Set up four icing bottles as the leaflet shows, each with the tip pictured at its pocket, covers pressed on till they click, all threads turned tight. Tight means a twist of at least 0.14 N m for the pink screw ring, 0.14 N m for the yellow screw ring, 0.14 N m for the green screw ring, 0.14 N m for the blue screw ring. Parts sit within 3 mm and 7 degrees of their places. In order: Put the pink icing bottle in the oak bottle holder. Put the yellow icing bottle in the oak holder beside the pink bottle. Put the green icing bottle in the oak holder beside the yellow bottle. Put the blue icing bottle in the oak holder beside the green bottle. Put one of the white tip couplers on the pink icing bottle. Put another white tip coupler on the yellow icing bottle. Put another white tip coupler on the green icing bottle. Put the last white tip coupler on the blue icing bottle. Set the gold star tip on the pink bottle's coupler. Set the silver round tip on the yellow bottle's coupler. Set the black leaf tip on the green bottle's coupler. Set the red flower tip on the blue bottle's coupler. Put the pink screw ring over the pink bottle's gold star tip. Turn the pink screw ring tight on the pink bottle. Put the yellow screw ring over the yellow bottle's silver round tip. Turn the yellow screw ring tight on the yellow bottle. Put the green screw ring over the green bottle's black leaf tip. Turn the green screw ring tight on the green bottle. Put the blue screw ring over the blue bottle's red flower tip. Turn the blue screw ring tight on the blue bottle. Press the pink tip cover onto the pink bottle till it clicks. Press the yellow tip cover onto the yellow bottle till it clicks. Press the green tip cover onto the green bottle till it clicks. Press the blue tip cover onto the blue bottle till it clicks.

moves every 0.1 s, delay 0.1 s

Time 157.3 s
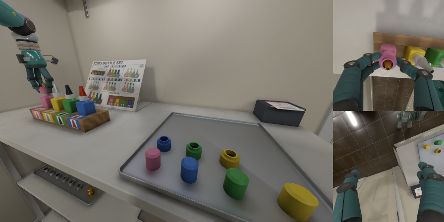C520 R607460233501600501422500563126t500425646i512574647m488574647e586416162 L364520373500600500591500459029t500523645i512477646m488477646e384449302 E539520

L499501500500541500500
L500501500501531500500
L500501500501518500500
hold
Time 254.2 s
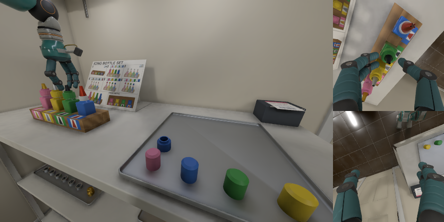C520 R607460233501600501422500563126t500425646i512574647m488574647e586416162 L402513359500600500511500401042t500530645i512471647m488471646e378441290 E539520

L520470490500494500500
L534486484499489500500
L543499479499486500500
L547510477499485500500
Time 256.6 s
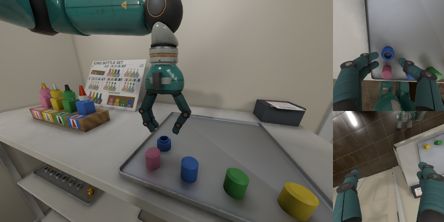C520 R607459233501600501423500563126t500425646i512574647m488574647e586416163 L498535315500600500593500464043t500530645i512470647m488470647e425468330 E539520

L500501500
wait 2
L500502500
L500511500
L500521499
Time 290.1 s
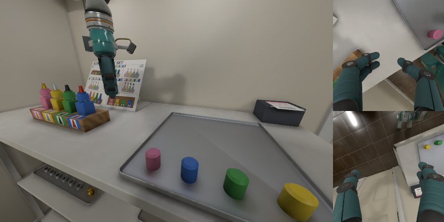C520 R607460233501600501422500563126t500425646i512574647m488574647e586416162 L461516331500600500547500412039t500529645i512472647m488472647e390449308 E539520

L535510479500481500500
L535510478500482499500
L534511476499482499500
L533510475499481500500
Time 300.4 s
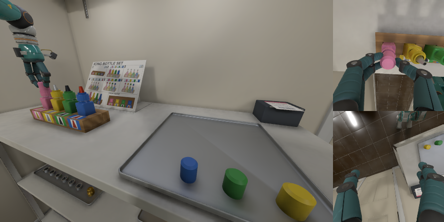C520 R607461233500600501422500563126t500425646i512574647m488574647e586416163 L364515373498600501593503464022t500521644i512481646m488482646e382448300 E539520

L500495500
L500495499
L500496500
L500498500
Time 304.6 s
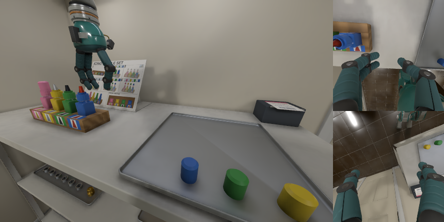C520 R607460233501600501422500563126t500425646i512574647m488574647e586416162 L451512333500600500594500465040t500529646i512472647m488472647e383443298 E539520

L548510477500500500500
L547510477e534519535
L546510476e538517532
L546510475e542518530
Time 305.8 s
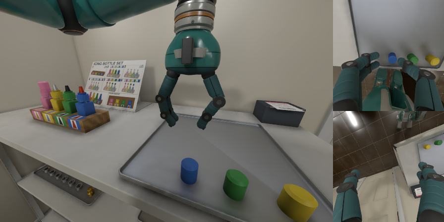C520 R607460233501600501422500563126t500425646i512574647m488574647e586416162 L512525300500600500593500464040t500529646i512472647m488472647e441468331 E539520

L545510472
L545510472e552506489
L544510472
L543509473
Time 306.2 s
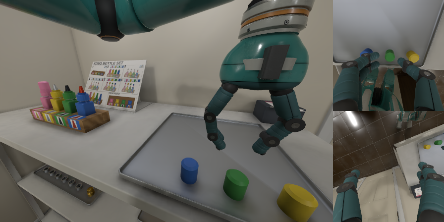C520 R607460233501600501422500563126t500425646i512574647m488574647e586416162 L532530287500600500593500464040t500529646i512472647m488472647e465472327 E539520

L536507477
L528506483
L518504489
L510502494
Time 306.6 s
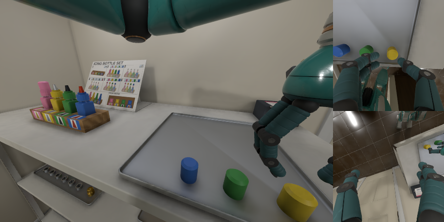C520 R607460233501600501422500563126t500425646i512574647m488574647e586416162 L546533278499600500593500464040t500529646i512472647m488472647e482474320 E539520

L505501497
hold
L501500499
hold
hold
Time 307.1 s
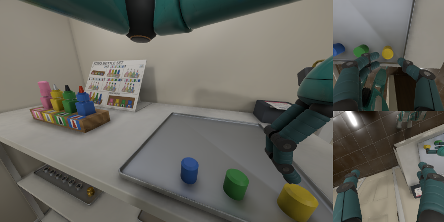C520 R607460233501600501422500563126t500425646i512574647m488574647e586416162 L548533277500600500593500464040t500529646i512472647m488472647e485475318 E539520

hold
L500512500
L500524500
L500527500
L500523501t500495500i500505500m500504500
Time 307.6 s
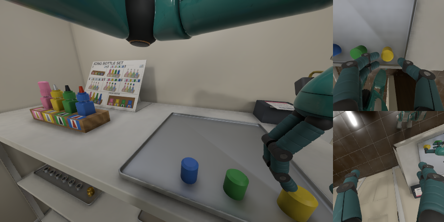C520 R607460233501600501422500563126t500425646i512574647m488574647e586416162 L548538277500600500593500464040t500529646i512472647m488472647e486478318 E539520

L500514501t500494500m500505500
Lt500494500i500506500
Lt500494500i500506500m500505500
Lt500494500i500506500m500505500
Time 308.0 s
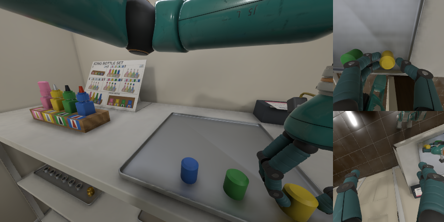C520 R607460233501600501422500563126t500425646i512574647m488574647e586416162 L548545277500600500593500464031t500524646i512476647m488476646e485481318 E539520

Lt500497500i500506500m500505500
Lt500493498i500505499m500504499
Lt500481492i500514495m500513496
Lt500471485i500522490m500521491
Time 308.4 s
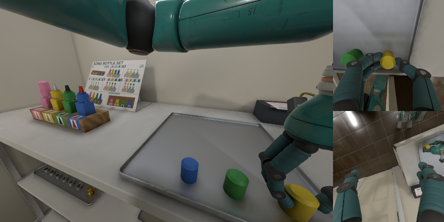C520 R607460233501600501422500563126t500425646i512574647m488574647e586416162 L548545277500600500593500464026t500522646i512479647m488478647e485481318 E539520

L500499500t500469483i500525489m500524490
L500488500t500469484i500525489m500525490
L498476501
L491466505t500470485
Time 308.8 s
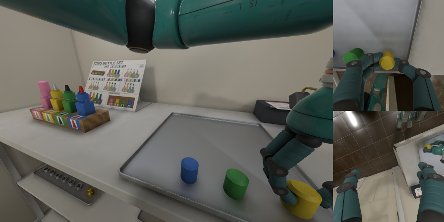C520 R607460233501600501422500563126t500425646i512574647m488574647e586416162 L548541277500600500593500464022t500519645i512480647m488479646e485480318 E539520

L482462511500499500500
L470467518500498500500
L461476524500497500500
L457483527500496501500
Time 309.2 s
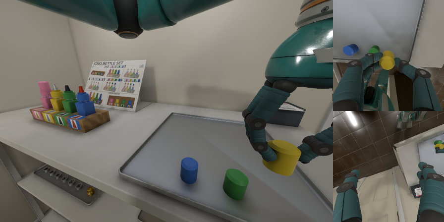C520 R607460233501600501422500563126t500425646i512574647m488574647e586416162 L538526283501600500594499466022t500519645i512480647m488479646e477472323 E539520

L456487527500496501500
L455490527500496501500
L454491528500496501500
L454491528499497501500
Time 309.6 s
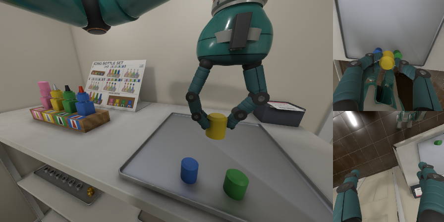C520 R607460233501600501422500563126t500425646i512574647m488574647e586416162 L519521295501600500596500472022t500519645i512480647m488479646e456468330 E539520

L455492528500496500500
L455492528500496500500
L455491527500496501500e444484490
L455491527500496501500
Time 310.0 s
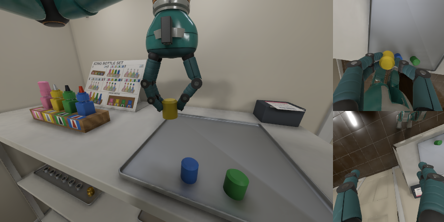C520 R607460233501600501422500563126t500425646i512574647m488574647e586416162 L499517308501600500597499478022t500519645i512480647m488479646e430464330 E539520

L454491527500496501500
L454491526500496500500
L454492526500496500500
L454491525500497501500
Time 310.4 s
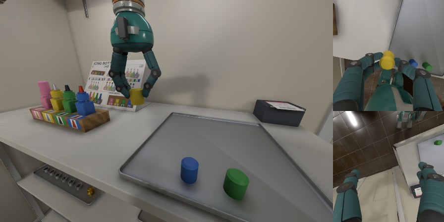C520 R607460233501600501422500563126t500425646i512574647m488574647e586416162 L479513319501600500599499484022t500519645i512480647m488479646e406456321 E539520

L454491524500497501500
L453491524500496501500t500471485i500525489m500526489
L453491524500496500500
L453491524500496500500
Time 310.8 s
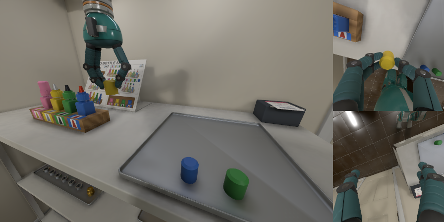C520 R607460233501600501422500563126t500425646i512574647m488574647e586416162 L458509330500600499599500489022t500519645i512480647m488479646e389448307 E539520

L452491524501496500500
L452491523501496501500
L453491522500496501500e488492478
L452492523500496500500e490495482
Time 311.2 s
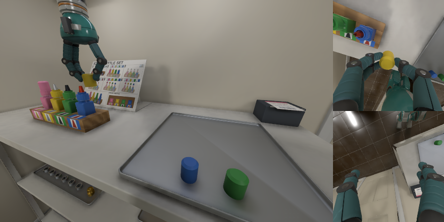C520 R607460233501600501422500563126t500425646i512574647m488574647e586416162 L437505340500600500600500495022t500519645i512480647m488479646e381440293 E539520

L452491524500496500500
L452491523500496501500
L453492523500496501500
L452491523501496500500
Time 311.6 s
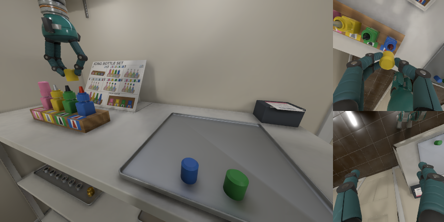C520 R607460233501600501422500563126t500425646i512574647m488574647e586416162 L416502350500600499600500501022t500519645i512480647m488479646e378439287 E539520

L452492523501496500500
L452495523500496500500
L453499523500496501500
L460505520501497501500
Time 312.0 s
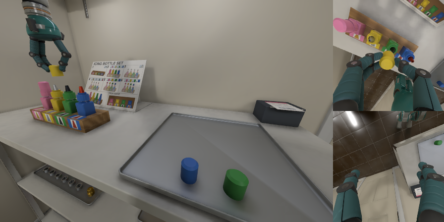C520 R607460233501600501422500563126t500425646i512574647m488574647e586416162 L395499360501600499600499507022t500519645i512480647m488479646e378439287 E539520

L469511515501498501500
L482512509
L492510504500499500500
L498507502
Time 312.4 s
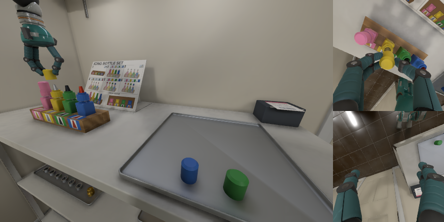C520 R607460233501600501422500563126t500425646i512574647m488574647e586416162 L383503366500600500600500510022t500519645i512480647m488479646e379441291 E539520

L500504501
hold
L500501500
hold
hold
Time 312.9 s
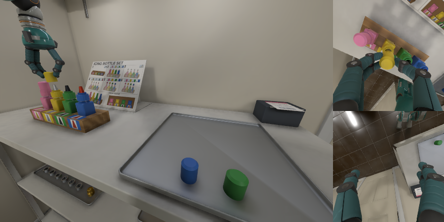C520 R607460233501600501422500563126t500425646i512574647m488574647e586416162 L383505366500600500599500511022t500519645i512480647m488479646e379441292 E539520

hold
L501505501499500502500
L502510501499500504500t500471486
L502514501499501503500
L501515501
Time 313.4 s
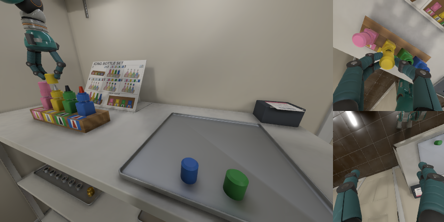C520 R607460233501600501422500563126t500425646i512574647m488574647e586416162 L383507366497600499599503511022t500519645i512480647m488479646e380442293 E539520

L500513500500504500500
L500509500500508500500
L500506499500512500500
L501505500500516500500
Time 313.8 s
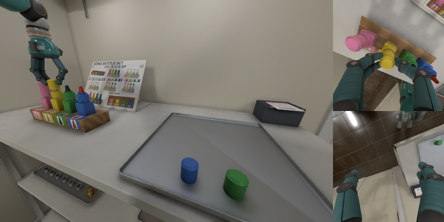C520 R607460233501600501422500563126t500425646i512574647m488574647e586416162 L383512366496600498600504504022t500519645i512480647m488479646e380442293 E539520

L500504500500518500500
L500504499500518500500
L500504499501517500500
L500504500501516500500
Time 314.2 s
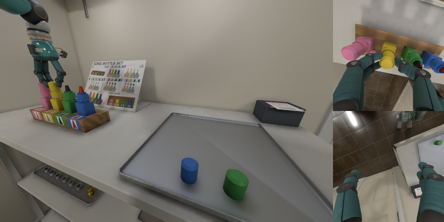C520 R607460233501600501422500563126t500425646i512574647m488574647e586416162 L383514366496600499598504479022t500519645i512480647m488479646e380442293 E539520

L500503500500510500500
L500503500
hold
hold
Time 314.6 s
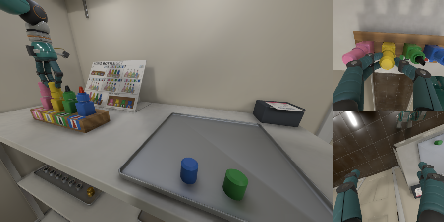C520 R607461233501600501422500563126t500425646i512574647m488574647e586416162 L383515366496600500593504464022t500519645i512480646m488479646e380442293 E539520

L500505500
L500508500
L500510500
L500512500
L500513501
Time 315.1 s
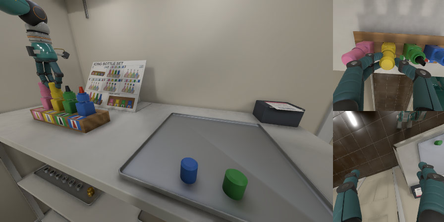C520 R607461233501600501422500563126t500425646i512574647m488574647e585416163 L383515366496600501593504464022t500519645i512481646m488479646e379442293 E539520

L500510500t500470484i500524490m500524490
L500505500e499505501
L499500500
L499497500
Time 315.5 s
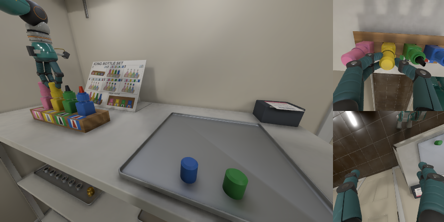C520 R607461233500600501422500563126t500425646i512574647m488574647e586416163 L383515367496600500593504464022t500519645i512481646m488479646e379442293 E539520

L500495500
L500494500
hold
hold
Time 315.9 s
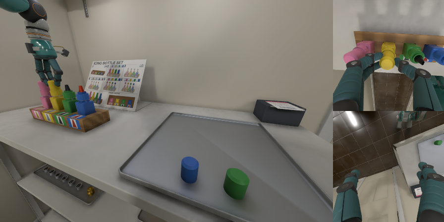C520 R607460233501600501422500563126t500425646i512574647m488574647e586416162 L383513366496600500593504464022t500519645i512480646m488479646e379442292 E539520

hold
hold
L500502500
L500504500
L501504499
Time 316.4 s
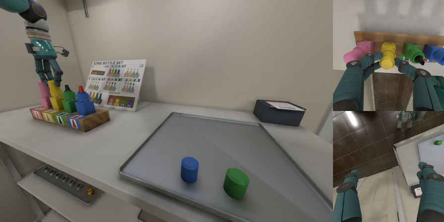C520 R607460233501600501422500563126t500425646i512574647m488574647e586416162 L383513366496600500593504464022t500519645i512480646m488479646e379442292 E539520

Lt500477490i500519493m500519494
L500500500t500492497i500507498m500507498
Lt500501500i500499500m500499500
Lt500502500i500498500m500498500
Lt500502500i500497500m500497500
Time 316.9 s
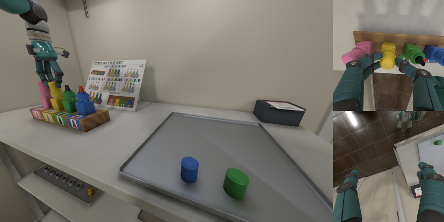C520 R607460233501600501422500563126t500425646i512574647m488574647e586416162 L383514366496600500593504464026t500521645i512479647m488478646e379442293 E539520

Lt500503500i500496500m500496500
Lt500507500i500493500m500494500
Li500495500m500496500
Lm500498500
L500498500
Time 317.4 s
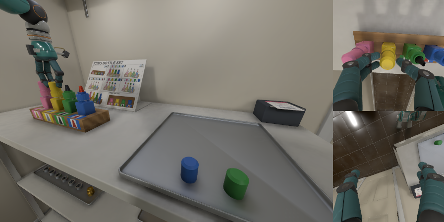C520 R607460233501600501422500563126t500425646i512574647m488574647e586416162 L383514366496600500593504464038t500527645i512473647m488472647e379442293 E539520

L500488500499500498500
L501476499499500497500
L508470495499500497500
L519470490
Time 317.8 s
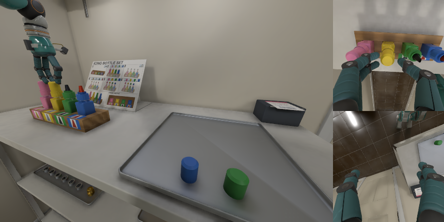C520 R607460233501600501422500563126t500425646i512574647m488574647e586416162 L384509366498600499593501464040t500529645i512472647m488472647e379442292 E539520

L534480484
L544492479
L548502476
L549508476e497499496
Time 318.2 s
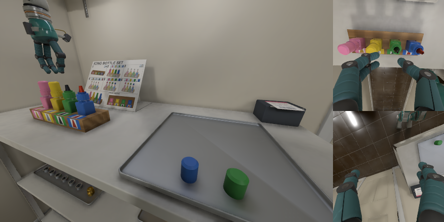C520 R607460233501600501422500563126t500425646i512574647m488574647e586416162 L397500360500600499593500464040t500529645i512472647m488472647e378439288 E539520

L549510476e499502501
L549511477
L549512477499500500500
L549510477
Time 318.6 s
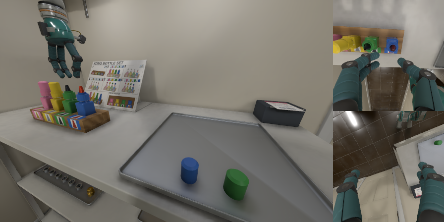C520 R607460233501600501422500563126t500425646i512574647m488574647e586416162 L419505349500600499593500464040t500529645i512472647m488472647e378439288 E539520

L548511476
L548511476
L548511477
L548511477
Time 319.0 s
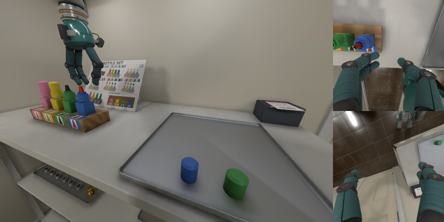C520 R607460233501600501422500563126t500425646i512574647m488574647e586416162 L440509339499600499593500464040t500529645i512472647m488472647e381442294 E539520

L548511477500500500500
L548511476
L548511475
L547511475e536518533
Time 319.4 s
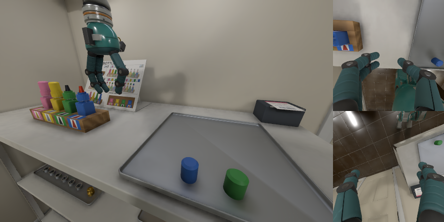C520 R607460233501600501422500563126t500425646i512574647m488574647e586416162 L461514329499600499593500464040t500529645i512472647m488472647e390449308 E539520

L547511474
L547511473
L546511472
L545511471
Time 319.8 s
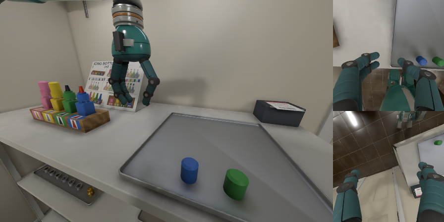C520 R607460233501600501422500563126t500425646i512574647m488574647e586416162 L482519317499600499593500464040t500529645i512472647m488472647e408458322 E539520

L545511470
L544511470
L544511469e557512507
L544511469e558510503
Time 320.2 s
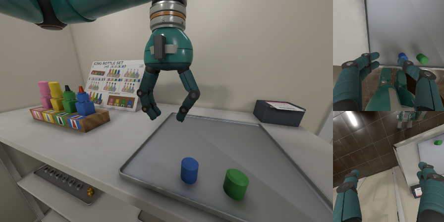C520 R607460233501600501422500563126t500425646i512574647m488574647e586416162 L502524304499600499593500464040t500529645i512472647m488472647e432467330 E539520

L544511469e557511498
L542513470500500499500
L536511475
L526512480
